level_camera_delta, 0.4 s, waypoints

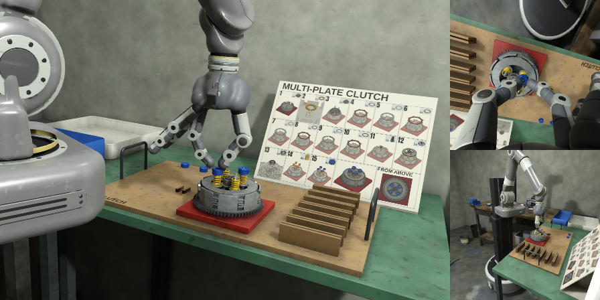R 0 228 799, 0 100 0, -98 0 21, 6, tips 0 -16 176, 30 124 157, 0 13 178, -30 122 159. Camera 360, 2 25 97, 100 -7 0

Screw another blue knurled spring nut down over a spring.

R499501498500431500501t500500500i500500500m500500501r500503497
